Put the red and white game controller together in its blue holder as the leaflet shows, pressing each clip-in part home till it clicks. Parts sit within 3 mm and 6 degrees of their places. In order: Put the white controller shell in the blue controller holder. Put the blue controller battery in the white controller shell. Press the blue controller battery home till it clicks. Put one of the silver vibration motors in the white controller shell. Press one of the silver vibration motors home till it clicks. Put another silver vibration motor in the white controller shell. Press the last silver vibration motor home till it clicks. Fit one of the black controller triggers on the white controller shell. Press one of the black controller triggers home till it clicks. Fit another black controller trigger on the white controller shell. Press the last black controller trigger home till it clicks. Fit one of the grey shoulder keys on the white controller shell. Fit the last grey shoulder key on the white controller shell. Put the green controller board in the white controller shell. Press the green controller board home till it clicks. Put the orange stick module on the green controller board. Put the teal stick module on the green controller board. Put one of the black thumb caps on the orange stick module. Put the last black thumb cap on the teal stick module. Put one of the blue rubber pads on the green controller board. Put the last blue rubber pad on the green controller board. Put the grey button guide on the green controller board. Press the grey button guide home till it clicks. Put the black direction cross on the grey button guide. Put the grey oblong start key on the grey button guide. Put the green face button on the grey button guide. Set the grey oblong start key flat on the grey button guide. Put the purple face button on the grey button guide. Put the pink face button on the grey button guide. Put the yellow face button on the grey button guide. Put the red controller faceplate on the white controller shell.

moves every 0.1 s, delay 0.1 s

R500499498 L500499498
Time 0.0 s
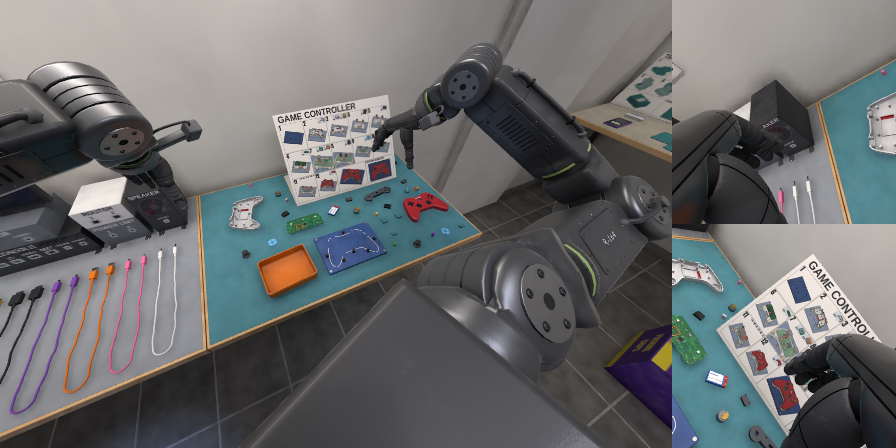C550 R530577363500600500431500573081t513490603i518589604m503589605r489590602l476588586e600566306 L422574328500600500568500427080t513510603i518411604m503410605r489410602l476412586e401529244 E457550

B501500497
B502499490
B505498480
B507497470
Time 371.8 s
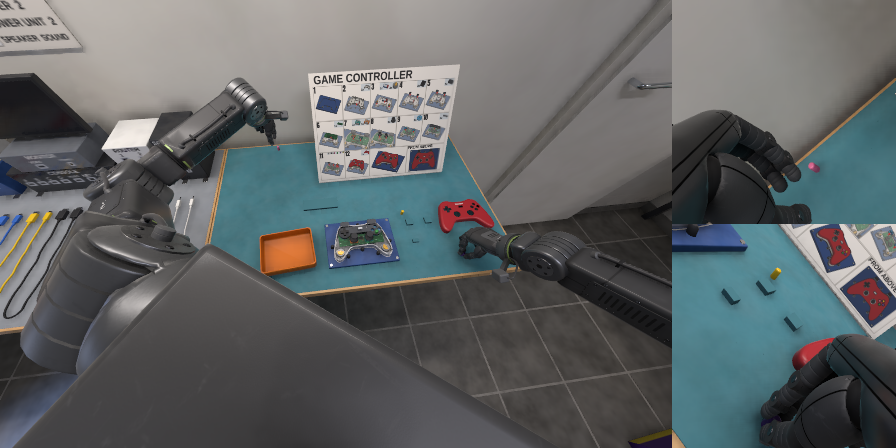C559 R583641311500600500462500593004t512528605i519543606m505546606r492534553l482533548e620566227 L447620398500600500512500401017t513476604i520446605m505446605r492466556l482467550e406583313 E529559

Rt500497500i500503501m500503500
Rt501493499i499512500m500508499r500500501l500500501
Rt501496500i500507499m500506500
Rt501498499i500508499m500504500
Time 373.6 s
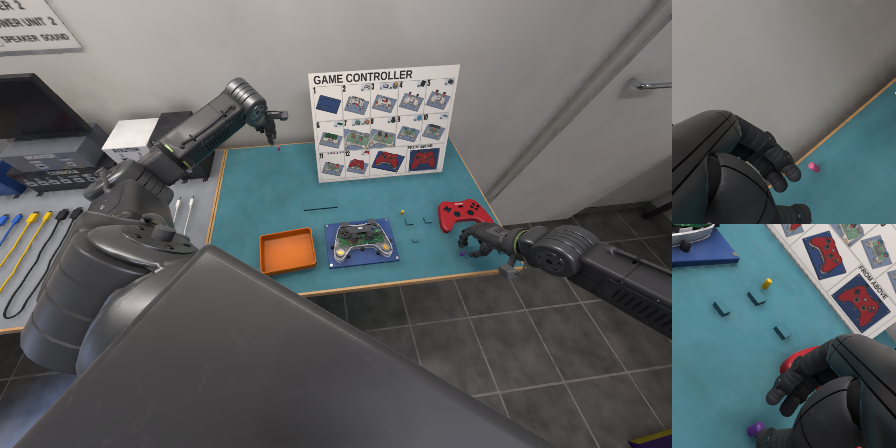C559 R583635311500600500462500593017t512524605i520554606m505554605r492533555l482533550e621564226 L447620398500600500512500401017t513476604i520446605m505446605r492466556l482467550e406583313 E529559

hold
hold
hold
hold
R500504498
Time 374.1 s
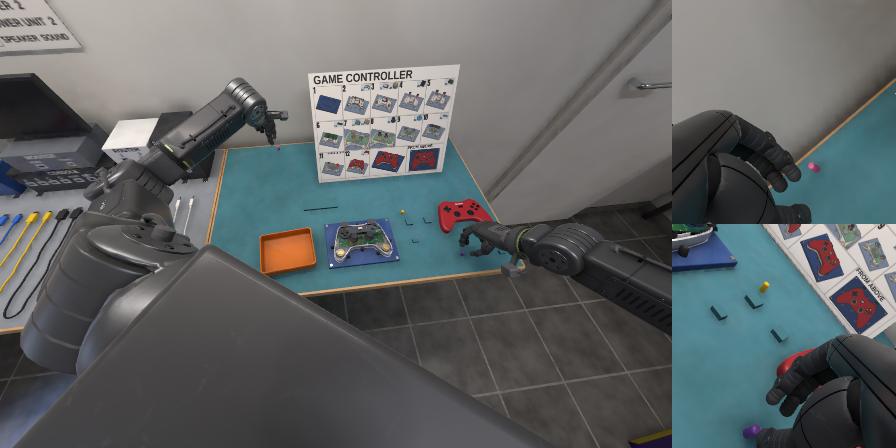C559 R583634311500600500462500593017t512524605i520554606m505554605r492533555l482533550e621563226 L447620398500600500512500401017t513476604i520446605m505446605r492466556l482467550e406583313 E529559

R501509498
R501514498
R501517498
R501515498
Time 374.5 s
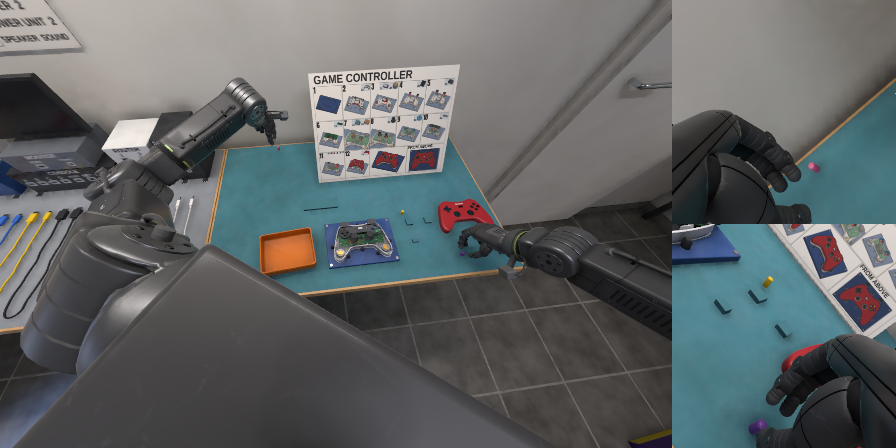C559 R583638311500600500462500593017t512524605i520554606m505554605r492533555l482533550e621565226 L447620398500600500512500401017t513476604i520446605m505446605r492466556l482467550e406583313 E529559

R501512498
hold
R500503499
hold
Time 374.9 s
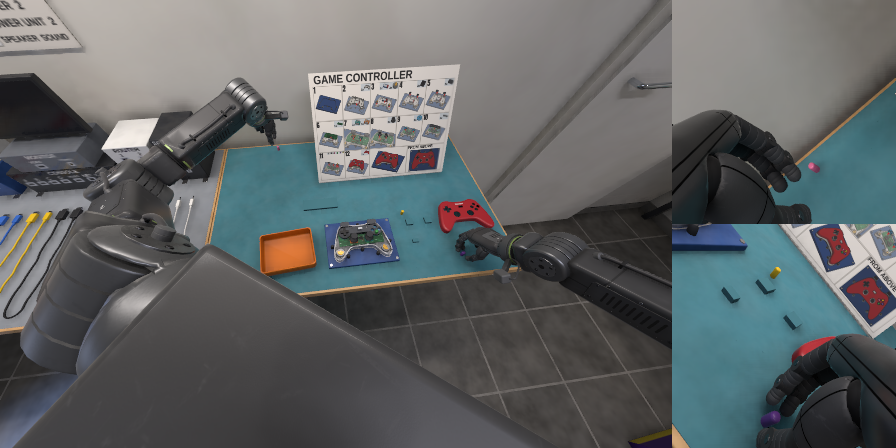C559 R583641310500600500462500592017t512524605i520554606m505554605r492533555l482533550e620567227 L447620398500600500512500401017t513476604i520446605m505446605r492466556l482467550e406583313 E529559

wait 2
Rt500507500i500493500m500495500
hold
Rt500507500i500493500m500494500
Rt500506499i500493499m500494499
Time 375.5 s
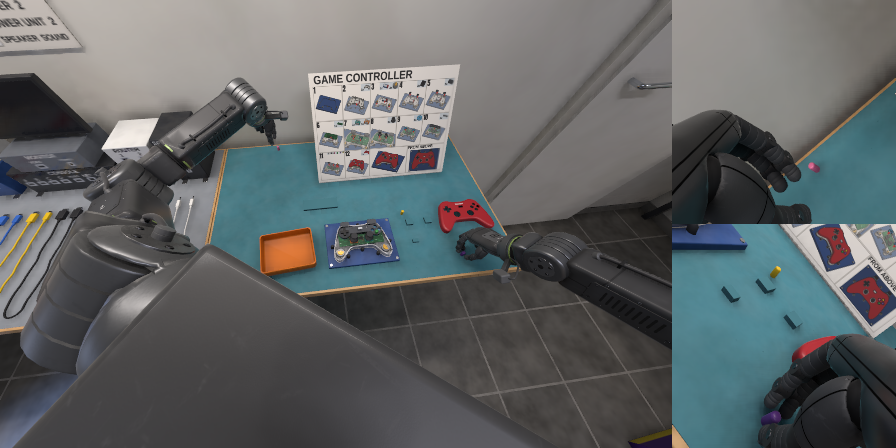C559 R583641310500600500462500593007t512530605i520548606m505550606r492533555l482533550e620567227 L447620398500600500512500401017t513476604i520446605m505446605r492466556l482467550e406583313 E529559

Rt500506499i500494499m500494499
Rt500503499i499497499m500499499
Ri499499499r500500499l500500499
Rm500499499
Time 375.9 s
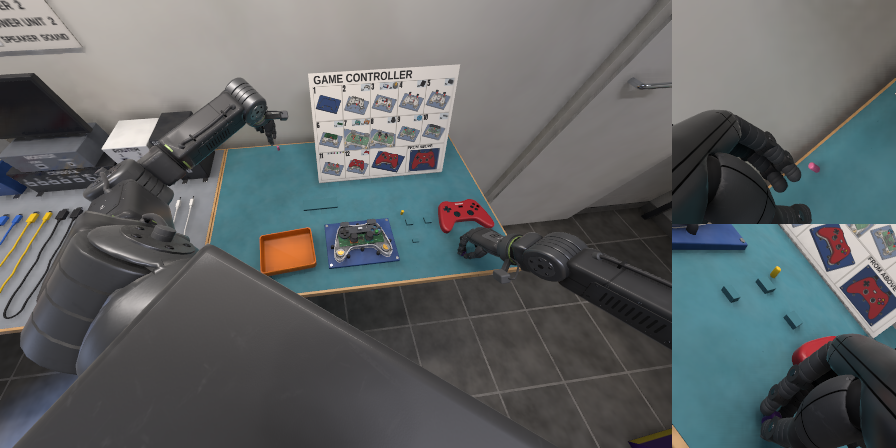C559 R583641310500600500462500593002t512531605i520544606m506547605r492533555l482533550e620567227 L447620398500600500512500401017t513476604i520446605m505446605r492466556l482467550e406583313 E529559

Rt501504499r500501498
hold
hold
hold
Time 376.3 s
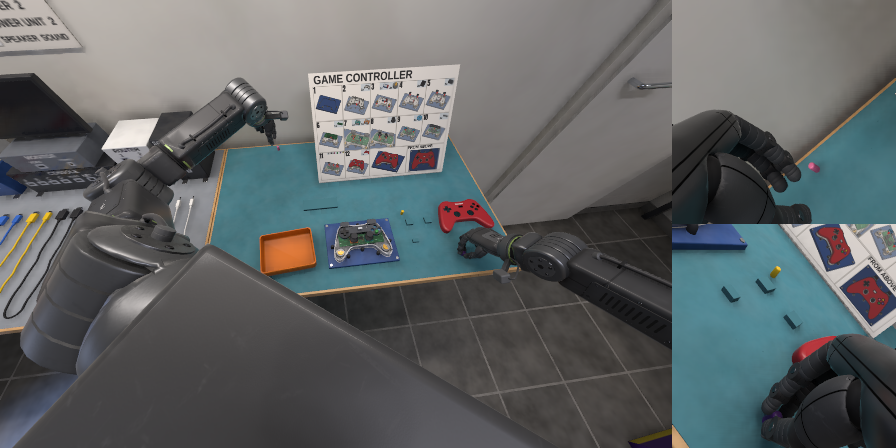C559 R583641310500600500462500593002t513532605i520545605m506548605r492534554l482533549e620567227 L447620398500600500512500401017t513476604i520446605m505446605r492466556l482467550e406583313 E529559

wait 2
R499496499
R499491499e501493501
R496482500
R489474501
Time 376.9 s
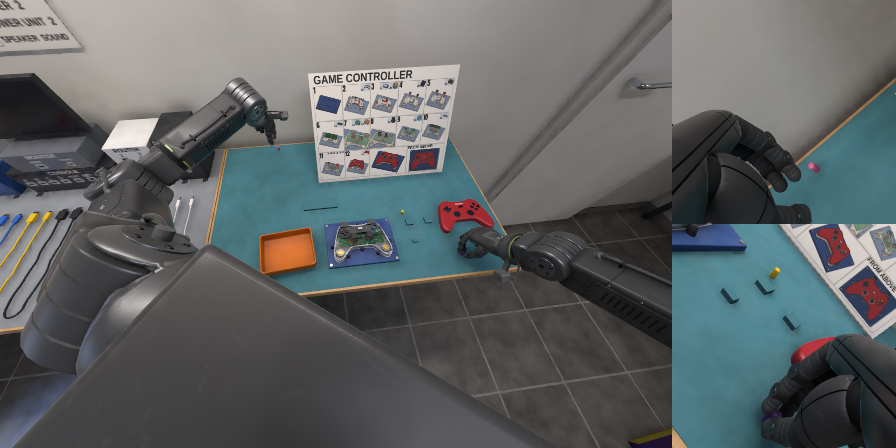C559 R583639311500600500462500593002t513532605i520545605m506548605r492534554l482533549e621565227 L447620398500600500512500401017t513476604i520446605m505446605r492466556l482467550e406583313 E529559

R471471506500499499500
R452473511500498499500
R436480517500497498500
R426487519501496499500e480507552
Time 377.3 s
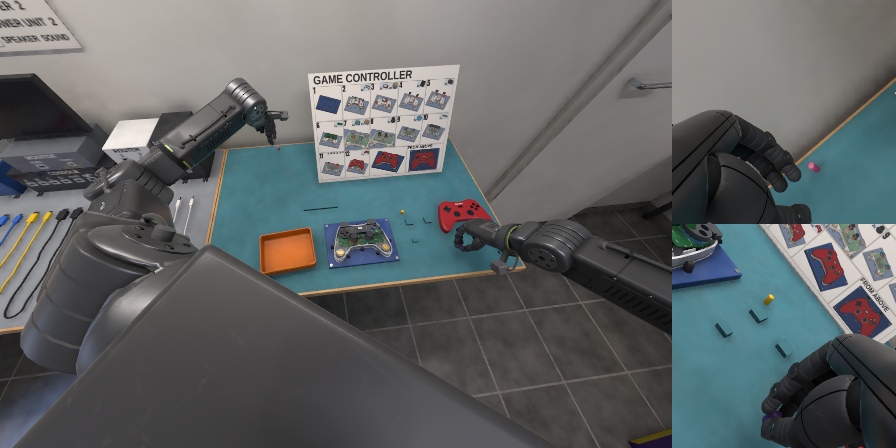C559 R573631313501600500461500592002t513532605i520545605m506548605r492534554l482533549e619564233 L447620398500600500512500401017t513476604i520446605m505446605r492466556l482467550e406583313 E529559

R421491520501496499500
R420493520501496499500
R425495518501497499500
R433498516501497499500
